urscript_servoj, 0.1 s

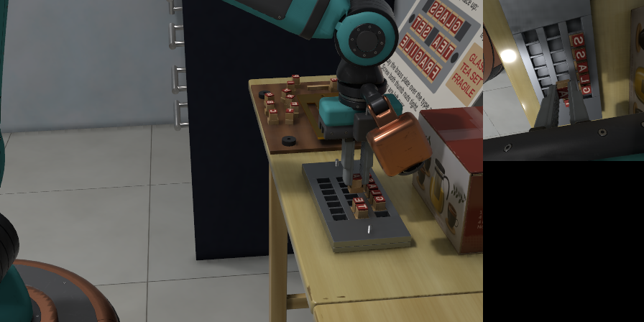R joints 1 7 107 0 66 78, 703 -17 67, 0 0 -100, 98 19 0, 14. Camera 613 -1014 606, -7 88 -46, 100 7 -2
servoj([0.0252, 0.1273, 1.8599, -0.0049, 1.1547, 1.3559])
rq_move(223)

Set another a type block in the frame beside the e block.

servoj([0.0090, 0.1144, 1.8887, -0.0548, 1.0922, 1.3988])
rq_move(255)
